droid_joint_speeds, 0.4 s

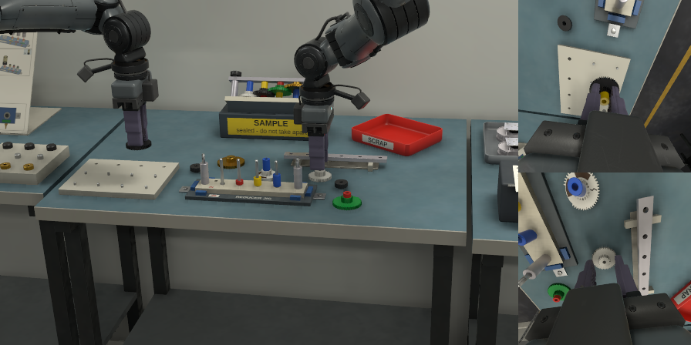R joints 22 10 -35 57 -47 -62 -16, 449 -133 38, 0 0 -100, 100 0 0, 34. L joints 11 28 -32 90 -79 -60 19, 355 207 109, 0 0 -100, -100 0 0, 18. Torso joints 685. Base. Camera -1122 -388 693, 89 22 -39, 22 -98 -4

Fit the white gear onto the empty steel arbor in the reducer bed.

[0.02, -0.01, -0.07, -0.11, 0.10, 0.09, -0.06, 0.64, 0.00, 0.00, 0.00, 0.00, 0.00, 0.00, 0.00, 1.00, 0.000, 0.000, 0.000, 0.000]
